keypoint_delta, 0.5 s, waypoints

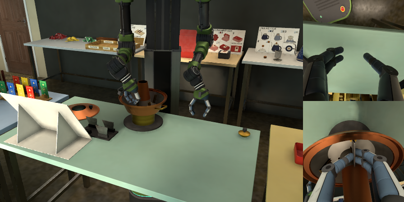R -100 579 1330, 13 94 30, -80 -8 60, 0, tips 0 -7 145, 12 9 146, -12 8 147. L 273 673 1374, -9 97 -21, 91 0 -41, 48, tips 0 33 146, 12 -32 146, -12 -32 147. Base. Camera 736, 0 40 92, 100 1 0

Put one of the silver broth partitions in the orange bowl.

R501509500499500500499500500t500508496i500493496m500491496 L500500500496500502504500498t500500500i500500500m500500500
